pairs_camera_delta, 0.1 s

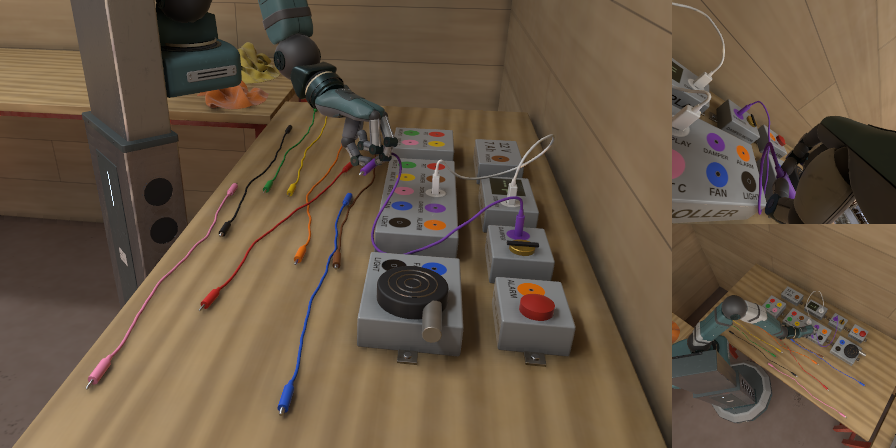R 59 -86 960, 19 98 6, 65 -8 -75, 1, tips 18 36 106, 18 59 108, 6 45 63. Base. Camera 481, 0 -89 -46

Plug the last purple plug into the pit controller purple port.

position x=+27 y=-4 z=-8 rotation rx=+7.0 ry=+11.8 rz=-8.5 grip=-1 thumb thumb_x=+1 thumb_y=+8 thumb_z=-4 index index_x=+1 index_y=-8 index_z=-4 middle middle_x=+0 middle_y=-1 middle_z=+1 | base forward=+0 left=+0 turn_left=+0.0
